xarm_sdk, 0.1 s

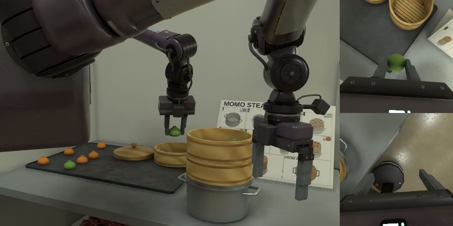R 473 -177 183, 0 0 -100, 0 -100 0, 110. L 457 297 189, 9 35 -93, 97 -24 1, 41. Base. Camera 61 -628 400, 37 92 -15, 93 -38 1
right.set_servo_cartesian([472.8, -176.6, 182.6, 180.0, 0.1, 0.0])
right.set_gripper_position(850)
left.set_servo_cartesian([457.3, 296.6, 189.2, 179.6, -21.2, 76.4])
left.set_gripper_position(315)
base.move(0.0, 0.0, 0.0)

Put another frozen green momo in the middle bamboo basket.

right.set_servo_cartesian([472.8, -176.8, 182.4, 180.0, 0.1, 0.0])
left.set_servo_cartesian([470.0, 260.6, 225.5, 180.0, -20.7, 75.2])
left.set_gripper_position(244)
